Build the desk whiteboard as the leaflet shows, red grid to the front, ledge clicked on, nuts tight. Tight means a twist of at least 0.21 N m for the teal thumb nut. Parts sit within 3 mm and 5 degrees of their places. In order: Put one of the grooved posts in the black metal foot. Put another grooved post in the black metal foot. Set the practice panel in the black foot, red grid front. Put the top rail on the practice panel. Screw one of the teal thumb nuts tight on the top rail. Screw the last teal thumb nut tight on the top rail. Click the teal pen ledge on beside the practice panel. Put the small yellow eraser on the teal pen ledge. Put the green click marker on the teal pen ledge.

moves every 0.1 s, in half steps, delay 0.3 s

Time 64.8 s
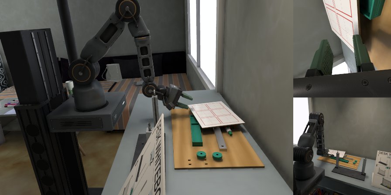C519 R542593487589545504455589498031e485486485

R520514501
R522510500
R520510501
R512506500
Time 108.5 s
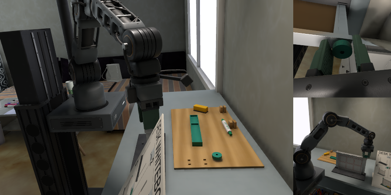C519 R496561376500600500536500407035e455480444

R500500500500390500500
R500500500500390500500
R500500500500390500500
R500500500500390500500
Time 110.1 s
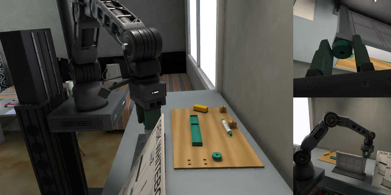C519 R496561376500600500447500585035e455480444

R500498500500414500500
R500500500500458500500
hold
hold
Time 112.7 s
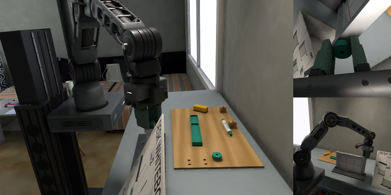C519 R496561376500600500582500558029e455480444

R500500500500610500500
R500500500500610500500
R500500500500610500500
R500500500500612500500
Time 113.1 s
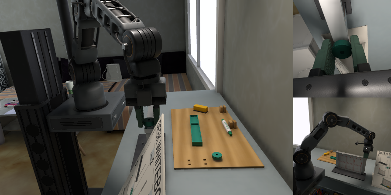C519 R496561376500600500598500479029e455480444

R500500500500610500500
R500500500500610500500
R500500500500610500500
R500500500500604500500
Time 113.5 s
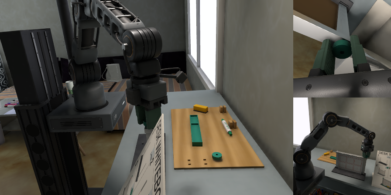C519 R496561376500600500550500413029e455480444

R500500500500564500500
R500500500500522500500
hold
hold
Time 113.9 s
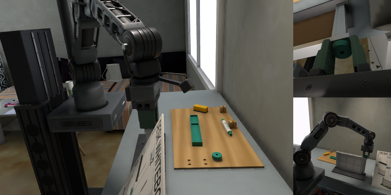C519 R496561376500600500476500403029e455480444

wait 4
R498502501498500501506
hold
hold
hold
R500500500
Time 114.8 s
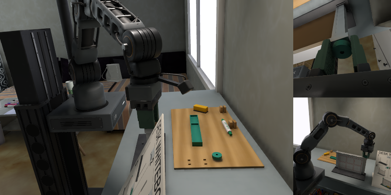C519 R496561376500600500472500404029e455480444

hold
R502498499500476500500
R500500500500432500500
R500500500500400500500
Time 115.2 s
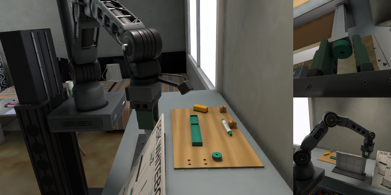C519 R496561376499600499472499404035e455480444

R500500500501390502500
R500500500501390502500
R500500500500390500500
R500500500500390500500
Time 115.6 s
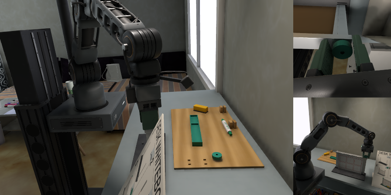C519 R496561376500600499526499403035e455480444

R500500500500390500500
R500500500500390500500
R500500500501390502500
R500500500501390502500
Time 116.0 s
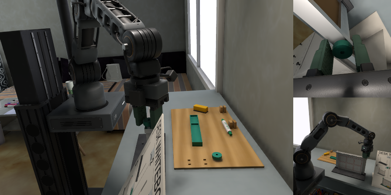C519 R496561376499600499583500445035e455480444

R500500500500390500500
R500500500500392500500
R500498500500390500500
R500500500501390502500
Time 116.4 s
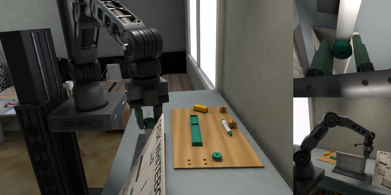C519 R496561376499600500594501535035e455480444

R500500500501390502500
R501500502500390500500
R500500500500390500500
R500500500500390500500
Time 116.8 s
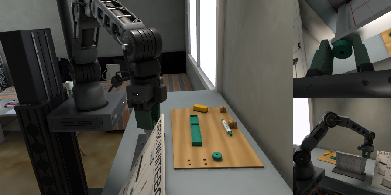C519 R496561376499600500538501593035e455480444

R500500500500390500500
R500500500500390500500
R500500500500390500500
R500500500500390500491
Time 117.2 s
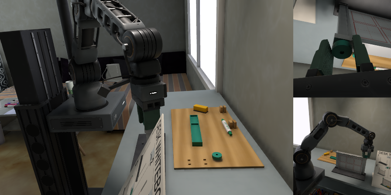C519 R496561376499600500467500594035e455480444

R500500500500390500500
R500500500500414500500
R500500500500460500500
R500500500500490500500
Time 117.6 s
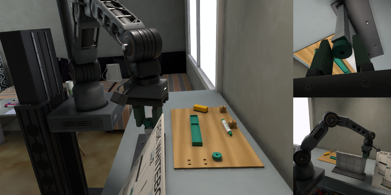C519 R496561376500600500404500529034e455480444

hold
hold
hold
hold
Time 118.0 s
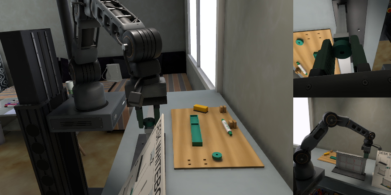C519 R496561376500600500400500500029e455480444

R500500500500548500500
R500500500500594500500
R500500500500608500500
R500500500500610500500
R500500500500612500500
R500500500500610500500
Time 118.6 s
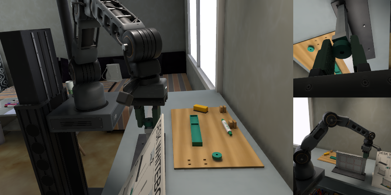C519 R496561376500600500406500534029e455480444

R500500500500610500500
R500500500500610500500
R498500501500610500500
R498500501500610500500
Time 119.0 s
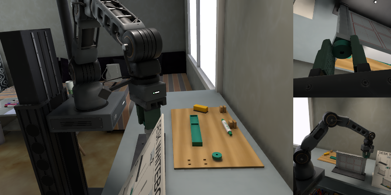C519 R496561376500600500462500592029e455480444

R498498501500610500500
R498498501500612500500
R498498501500610500500
R498498501500610500500
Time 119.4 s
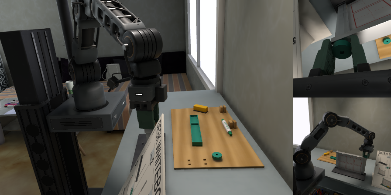C519 R496561376499600500542500591029e455480444

R498498501500610500500
R499498503500612500500
R501498502500610500500
R501498502500610500500
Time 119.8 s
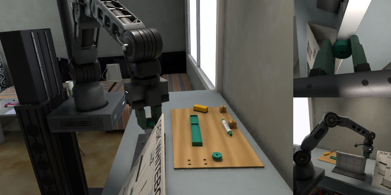C519 R496561376499600500595501530029e455480443

R501498502500610500500
R500498500498610501500
R500498500498612501500
R500498500500610500500
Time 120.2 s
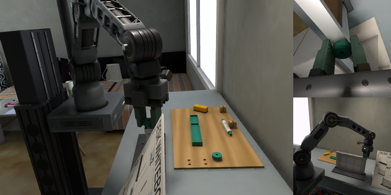C519 R496561376500600500591501458029e455481443

R500498500499610498500
R500498500499604498500
R500498500500564500500
R500498500500522500500
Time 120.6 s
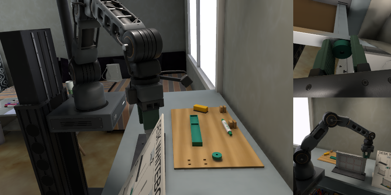C519 R496561376499600500520500402029e455481443

R500498500500504500500
hold
hold
hold
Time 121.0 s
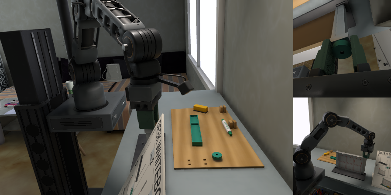C519 R496561376500600500471500404029e455480444

hold
hold
R500496500
hold
hold
R500496500500500500506
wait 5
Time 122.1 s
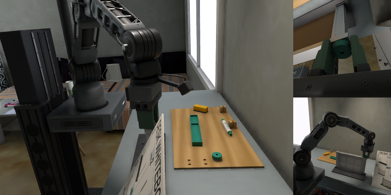C519 R496561376500600500471500404033e455480444

R500502500500474500500
R500500500500430500500
R501500502500402500500
R501500502500392500500
R500500500500390500500
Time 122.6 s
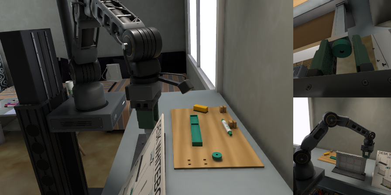C519 R496561376500600500478500402035e455480444

R500500500500388500500
R500500500501390502500
R500500500501390502500
R500500500500390500500
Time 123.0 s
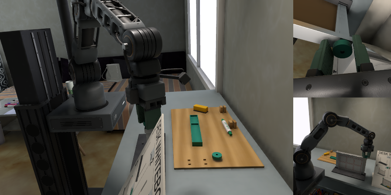C519 R496561376500600500554500416035e455480444

R498500501500390500500
R498500501500390500500
R500500500500390500500
R502500499500390500500
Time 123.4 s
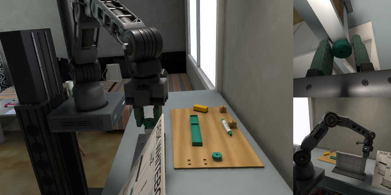C519 R496561376499600500599501483035e455480444

R500500500500388500500
R500500500500390500500
R500500500500390500500
R500500500501390502500
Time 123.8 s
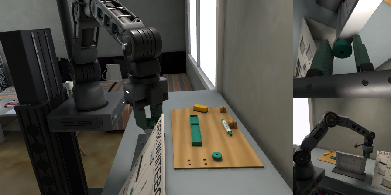C519 R496561376500600500579501562035e455480444

R500500500501390502500
R500500500500390500500
R500498500500390500500
R500498500500390500500
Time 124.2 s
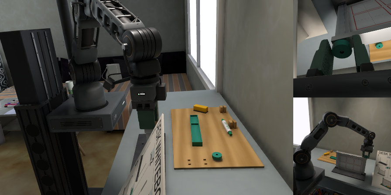C519 R496561376499600500507500600035e455480444

R500500500500390500500
R500500500500390500491
R500500500500390500500
R500500500500414500500
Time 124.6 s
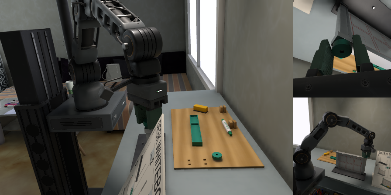C519 R496561376499600500431499572035e455480444

R500500500500458500500
hold
hold
hold
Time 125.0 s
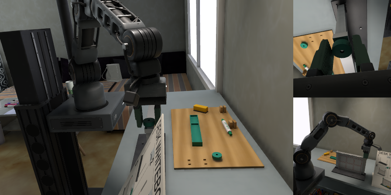C519 R496561376499600500400499505035e455480444

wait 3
R500502500
hold
hold
R500502500500546500500
R500502500500592500500
R500502500500610500500
R500502500500612500500
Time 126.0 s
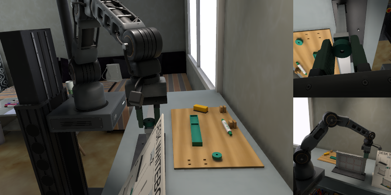C519 R496561376499600500400499500029e455480444

R500502500500610500500
R500502500500610500500
R498502501500610500500
R498502501500610500500
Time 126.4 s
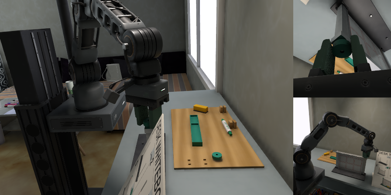C519 R496561376499600500427499569029e455480443

R498502501498612501500
R498500501498612501500
R498500501500610500500
R498500501500610500500
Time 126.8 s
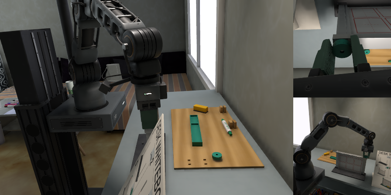C519 R496561376499600500501500600029e455480443

R498500501500612500500
R498500501500610500500
R498500501500610500500
R498500501500612500500
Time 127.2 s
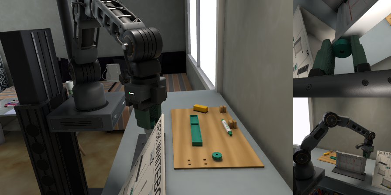C519 R496561376499600500575500566029e455480443

R498500501498610501500
R498500501498610501500
R500500500500610500500
R500500500500610500500
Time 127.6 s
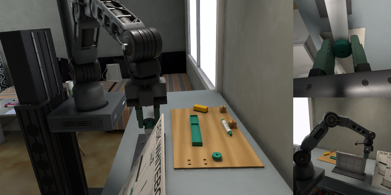C519 R496561376500600500599500488029e455480443

R500500500500610500500
R500500500500610500500
R500500500500610500500
R500500500500604500500
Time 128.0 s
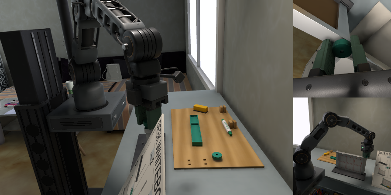C519 R496561376499600500558500419029e455480443

R500500500500564500500
hold
R500500500500504500500
hold
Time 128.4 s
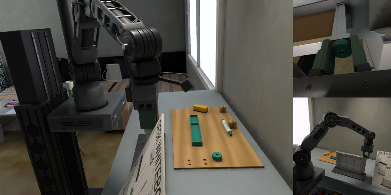C519 R496561376499600500482500402029e455480443

hold
R500500500500500500510
R500500500500500500506
hold
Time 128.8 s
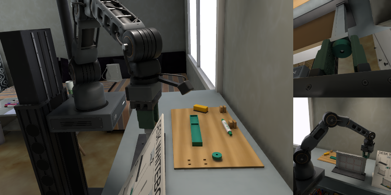C519 R496561376499600500471500404029e455480443

hold
R500500500500492500500
R500500500500454500500
R500500500500412500500
R500500500500394500500
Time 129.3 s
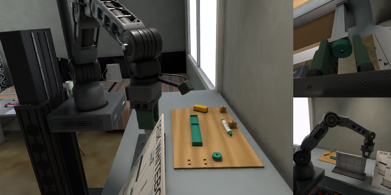C519 R496561376499600500471500404035e455480443

R500500500500390500500
R500500500500390500500
R500500500500392500500
R500500500500392500500
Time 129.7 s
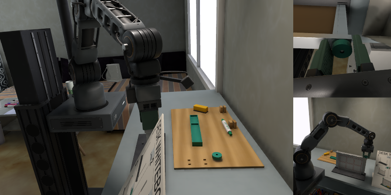C519 R496561376499600500525500403035e455480443

R500500500500390500500
R500500500500390500500
R500500500500390500500
R500498500500392500500
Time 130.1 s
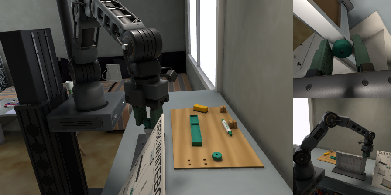C519 R496561376499600500588500453035e455480444

R500498500501392502500
R500500500501390502500
R501502502500390500500
R500500500500390500500
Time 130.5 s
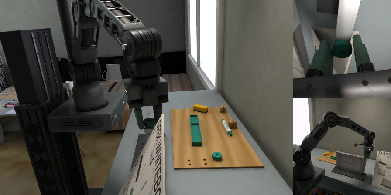C519 R496561376500600499594500533035e455480444

R500500500500390500500
R500500500500390500500
R498500501500390500500
R498500501500392500500
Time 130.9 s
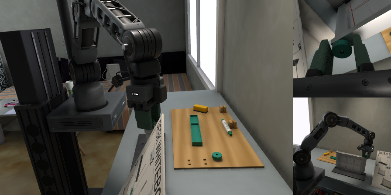C519 R496561376499600500539501592035e455480444

R500500500500390500500
R502500499500390500500
R500500500500390500465
R500500500500390500500
